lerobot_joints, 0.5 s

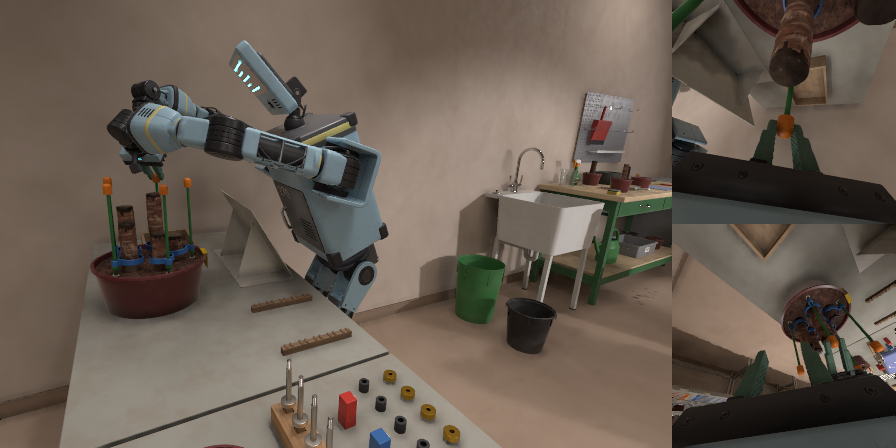R joints 144 50 -100 85 -60 83 -23, 553 -266 1203, 21 37 -90, -86 51 1, 46. L joints 128 1 -100 54 -30 76 -73, 515 -121 1127, -34 -60 -72, 87 -50 1, 21. Torso joints 441. Base. Camera 607 1177 1301, -49 -83 -25, -87 50 4
{"right_j1.pos": 144.5, "right_j2.pos": 50.2, "right_j3.pos": -100.3, "right_j4.pos": 84.6, "right_j5.pos": -60.3, "right_j6.pos": 83.3, "right_j7.pos": -23.3, "right_grip.pos": 42, "left_j1.pos": 128.3, "left_j2.pos": 0.7, "left_j3.pos": -100.5, "left_j4.pos": 53.7, "left_j5.pos": -29.9, "left_j6.pos": 75.9, "left_j7.pos": -73.3, "left_grip.pos": 19, "t1.pos": 440.9, "forward.pos": 0.0, "left.pos": 0.0, "turn_left.pos": 0.0}

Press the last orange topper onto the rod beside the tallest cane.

{"right_j1.pos": 144.5, "right_j2.pos": 50.2, "right_j3.pos": -100.3, "right_j4.pos": 84.3, "right_j5.pos": -60.3, "right_j6.pos": 83.3, "right_j7.pos": -23.5, "right_grip.pos": 42, "left_j1.pos": 127.6, "left_j2.pos": 1.4, "left_j3.pos": -100.6, "left_j4.pos": 54.3, "left_j5.pos": -30.2, "left_j6.pos": 75.7, "left_j7.pos": -73.8, "left_grip.pos": 0, "t1.pos": 440.3, "forward.pos": -0.1, "left.pos": -0.1, "turn_left.pos": 0.0}
